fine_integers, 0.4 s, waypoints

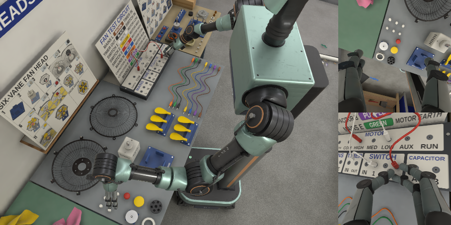R 382 -572 876, 65 7 -76, -15 -96 -23, 1, tips 0 -9 144, 12 18 148, -12 0 143. L 530 339 1080, 0 0 -100, 0 -100 0, 126, tips 0 75 145, 12 -74 147, -12 -74 147. Base. Camera 355 581 2070, -1 -51 -86, -100 -5 5
38164,-57183,87598,-27808,3314,-10176,76,0,-894,14398,1152,1756,14770,-1151,27,14251,53008,33946,107979,-31414,5,42,12610,0,7514,14544,1152,-7408,14653,-1152,-7408,14653,0,0,0

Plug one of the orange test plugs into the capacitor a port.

35925,-58898,95189,-28701,-1302,-7144,1923,0,-1782,14502,1152,1836,14669,-1152,1644,14615,52945,33948,107992,-31415,3,42,12610,0,7516,14543,1151,-7410,14652,-1152,-7410,14652,-5,7,3
